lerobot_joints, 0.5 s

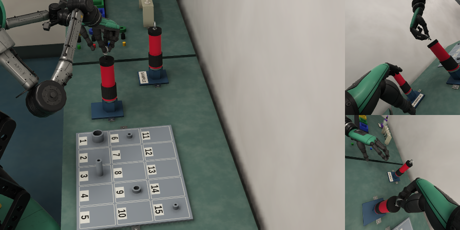R joints 18 37 -13 125 33 -91 20, 453 -215 248, -1 -4 -100, 98 19 -2, 0, tips 16 42 125, 24 51 126, 5 53 125, -10 43 56, -22 42 51. L joints 30 7 -16 63 95 -57 -86, 570 -13 156, 27 -66 -70, -26 65 -71, 96, tips 15 12 123, 21 -106 124, 4 -106 125, -12 -107 122, -28 -104 102. Torso joints 342. Base. Camera -525 -1660 1184, 54 61 -58, 75 -67 0
{"right_j1.pos": 18.5, "right_j2.pos": 37.1, "right_j3.pos": -12.9, "right_j4.pos": 125.4, "right_j5.pos": 32.7, "right_j6.pos": -91.4, "right_j7.pos": 19.7, "right_grip.pos": 0, "right_thumb_x.pos": 15.8, "right_thumb_y.pos": 41.6, "right_thumb_z.pos": 124.6, "right_index_x.pos": 23.8, "right_index_y.pos": 50.8, "right_index_z.pos": 125.7, "right_middle_x.pos": 5.4, "right_middle_y.pos": 52.8, "right_middle_z.pos": 124.9, "right_ring_x.pos": -10.1, "right_ring_y.pos": 43.1, "right_ring_z.pos": 55.8, "right_little_x.pos": -21.8, "right_little_y.pos": 41.7, "right_little_z.pos": 50.5, "left_j1.pos": 30.2, "left_j2.pos": 6.6, "left_j3.pos": -16.1, "left_j4.pos": 63.4, "left_j5.pos": 94.7, "left_j6.pos": -57.1, "left_j7.pos": -86.2, "left_grip.pos": 100, "left_thumb_x.pos": 15.1, "left_thumb_y.pos": 12.0, "left_thumb_z.pos": 123.1, "left_index_x.pos": 21.1, "left_index_y.pos": -105.7, "left_index_z.pos": 124.2, "left_middle_x.pos": 4.0, "left_middle_y.pos": -106.2, "left_middle_z.pos": 125.3, "left_ring_x.pos": -12.5, "left_ring_y.pos": -106.9, "left_ring_z.pos": 121.5, "left_little_x.pos": -28.1, "left_little_y.pos": -104.4, "left_little_z.pos": 102.2, "t1.pos": 341.5, "forward.pos": 0.0, "left.pos": 0.0, "turn_left.pos": 0.0}

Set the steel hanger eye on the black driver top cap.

{"right_j1.pos": 11.3, "right_j2.pos": 37.6, "right_j3.pos": -7.9, "right_j4.pos": 127.9, "right_j5.pos": 33.3, "right_j6.pos": -82.6, "right_j7.pos": 18.8, "right_grip.pos": 0, "right_thumb_x.pos": 16.8, "right_thumb_y.pos": 50.6, "right_thumb_z.pos": 121.6, "right_index_x.pos": 22.0, "right_index_y.pos": 44.2, "right_index_z.pos": 123.2, "right_middle_x.pos": 5.5, "right_middle_y.pos": 47.8, "right_middle_z.pos": 122.1, "right_ring_x.pos": -10.2, "right_ring_y.pos": 43.4, "right_ring_z.pos": 55.6, "right_little_x.pos": -21.1, "right_little_y.pos": 40.9, "right_little_z.pos": 51.1, "left_j1.pos": 30.2, "left_j2.pos": 6.6, "left_j3.pos": -16.1, "left_j4.pos": 63.3, "left_j5.pos": 94.7, "left_j6.pos": -57.1, "left_j7.pos": -86.2, "left_grip.pos": 100, "left_thumb_x.pos": 15.1, "left_thumb_y.pos": 12.0, "left_thumb_z.pos": 123.1, "left_index_x.pos": 21.1, "left_index_y.pos": -105.7, "left_index_z.pos": 124.2, "left_middle_x.pos": 4.0, "left_middle_y.pos": -106.2, "left_middle_z.pos": 125.3, "left_ring_x.pos": -12.5, "left_ring_y.pos": -106.9, "left_ring_z.pos": 121.5, "left_little_x.pos": -28.1, "left_little_y.pos": -104.4, "left_little_z.pos": 102.2, "t1.pos": 341.5, "forward.pos": -0.1, "left.pos": 0.0, "turn_left.pos": 0.0}
